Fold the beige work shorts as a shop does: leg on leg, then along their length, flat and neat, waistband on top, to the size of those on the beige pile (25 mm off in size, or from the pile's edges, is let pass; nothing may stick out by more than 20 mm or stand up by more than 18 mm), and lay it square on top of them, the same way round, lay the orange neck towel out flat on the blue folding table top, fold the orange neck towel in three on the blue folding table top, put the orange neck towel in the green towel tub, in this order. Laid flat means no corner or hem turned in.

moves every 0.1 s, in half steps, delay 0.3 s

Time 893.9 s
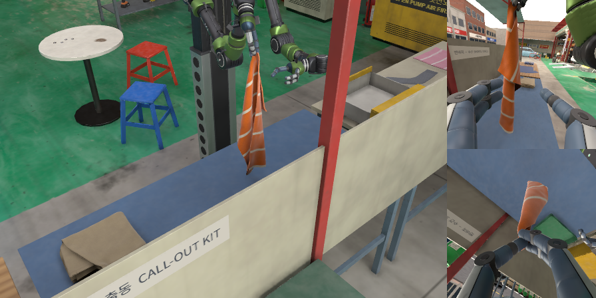C537 R525676644519593468517529594000t500501641i512504646m488513644e501709708 L559729692429503429429500571060t500539646i512462646m488462647e572733797

hold
hold
hold
hold
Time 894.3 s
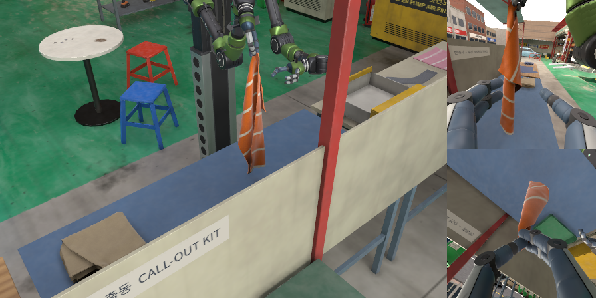C537 R525676644519593468517529594000t500501641i512504646m488513644e501709708 L559729692429503429429500571060t500539646i512462646m488462647e572733797

hold
hold
hold
hold
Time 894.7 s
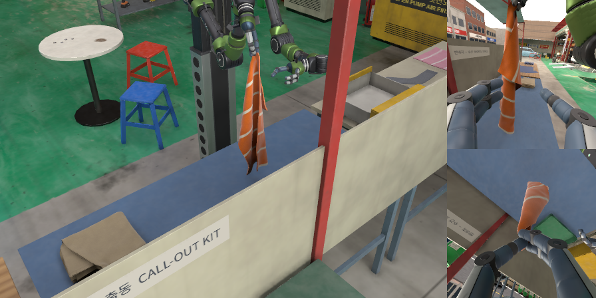C537 R525676644519593468517529594000t500501641i512504646m488513645e501709708 L559729692429503429429500571060t500539646i512462646m488462647e572733797

hold
hold
hold
hold
